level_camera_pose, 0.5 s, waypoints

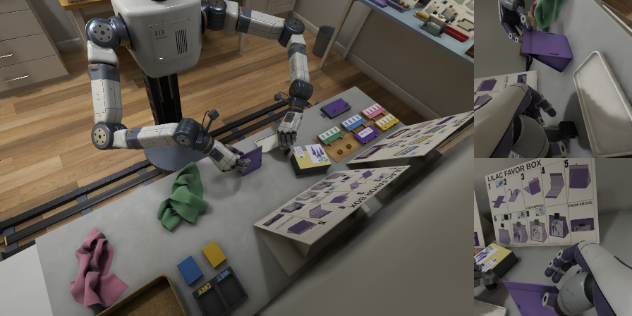R 98 698 468, 68 62 39, 50 -1 -87, 20, tips 15 30 124, 23 65 125, 6 64 126, -10 40 66, -21 39 60. L 291 755 579, 30 86 -41, 69 10 72, 24, tips 15 -19 124, 15 -74 126, 7 -44 74, -10 -40 66, -21 -39 60. Base. Camera 802, 9 83 55, 99 -11 0
R525674367568562539550499413020t500500500i500500500m500500500r500500500l500500500 L573689395530586459569510572024t500500500i500500500m500500500r500500500l500500500 B500500500

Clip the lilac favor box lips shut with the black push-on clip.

R525674367568562539550499414002t499508500i500492500m500488500 L574693393530586459569510572025
